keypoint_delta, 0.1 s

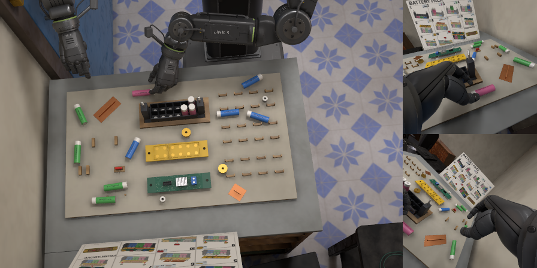R -359 1153 573, 6 97 -24, 22 -25 -94, 14, tips 13 21 105, 13 58 105, 5 37 63, -8 34 55, -18 33 50. L -216 1306 595, -55 83 -5, -9 0 100, 14, tips 13 -21 105, 13 -58 106, 6 -37 63, -8 -33 56, -18 -33 50. Base. Camera 1364, -5 95 32, 100 6 0

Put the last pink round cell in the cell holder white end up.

R500500500501499496499501504t500500500i500500500m500500499r500500500l500500500 L500512497502500496500500505t500500500i500500500m500500500r500500500l500500500 B500500500
